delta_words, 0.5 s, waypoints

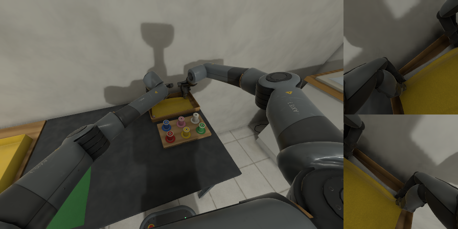R 80 527 638, 3 100 -8, -30 8 95, 0, tips 16 38 123, 24 50 125, 6 49 124, -14 43 56. L -100 523 582, 1 100 -7, 30 -8 -95, 0, tips 17 -37 123, 24 -51 125, 6 -46 124, -14 -43 57. Base. Head -12 48. Camera 554, 0 74 67, 100 0 0

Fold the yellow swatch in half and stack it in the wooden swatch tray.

R down 3 away 1 tipaway 0 open 1t505531486i498482492m500485491r500500500 L left 1 down 2 away 1 tipaway 0t504470486i498520491m500513491r500501501 E500500
